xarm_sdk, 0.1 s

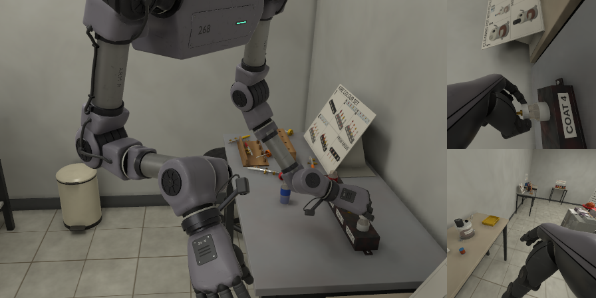R 389 -301 317, 36 30 -88, 65 -76 0, 96, tips 15 -12 123, 26 105 124, 5 106 125, -16 106 122, -40 102 103. L 309 408 99, 16 75 -64, -98 7 -16, 14, tips 15 -25 124, 22 -65 125, 5 -45 63, -12 -43 55, -28 -40 51. Base. Camera 684 -737 826, -57 71 -42, 77 64 1
right.set_servo_cartesian([389.0, -300.5, 317.1, 179.9, -28.1, 40.4])
right.set_gripper_position(850)
right.move_thumb(15.0, -12.1, 123.1)
right.move_index(25.9, 105.5, 124.4)
right.move_middle(5.0, 106.4, 125.3)
right.move_ring(-16.1, 106.2, 121.7)
right.move_little(-39.7, 102.0, 103.2)
left.set_servo_cartesian([309.4, 408.5, 98.5, -165.9, 48.4, -83.5])
left.set_gripper_position(128)
left.move_thumb(14.6, -25.4, 124.2)
left.move_index(22.1, -65.2, 125.4)
left.move_middle(5.0, -44.6, 63.0)
left.move_ring(-11.8, -43.1, 55.4)
left.move_little(-27.8, -40.5, 51.0)
base.move(0.0, 0.0, 0.0)

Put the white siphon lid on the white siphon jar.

right.set_servo_cartesian([388.9, -300.7, 317.1, 179.9, -28.1, 40.4])
right.move_thumb(15.0, -12.0, 123.1)
right.move_index(25.9, 105.4, 124.4)
right.move_ring(-16.1, 106.2, 121.8)
left.set_servo_cartesian([308.7, 407.1, 97.1, -164.6, 50.8, -82.5])
left.set_gripper_position(1)
left.move_thumb(17.9, -43.2, 119.3)
left.move_index(21.2, -49.1, 120.3)
left.move_middle(5.0, -44.6, 62.9)
left.move_ring(-11.7, -43.2, 55.3)
left.move_little(-27.6, -40.6, 51.0)
base.move(-0.3, 0.0, 0.0)
